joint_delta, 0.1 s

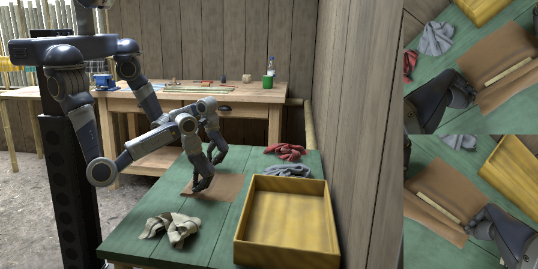R joints 22 32 -51 91 22 -98 33, 457 -89 37, -41 6 -91, 91 3 -41, 0, tips 13 43 125, 21 49 125, 3 51 126, -13 47 122, -28 49 109. L joints 22 29 -44 92 19 -99 26, 460 117 37, -40 -6 -91, -92 3 40, 0, tips 14 -43 123, 22 -49 125, 5 -45 125, -12 -47 122, -28 -49 109. Torso joints 569. Base. Camera 776 -1149 580, -26 92 -30, 97 26 -2

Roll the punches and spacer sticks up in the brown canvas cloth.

R502497499494489522497500t503520493i499489495m501493496r500500500l501500500 L501497498494491523496501t503486494i498510496m500503498r500499500l500500500 B500500500
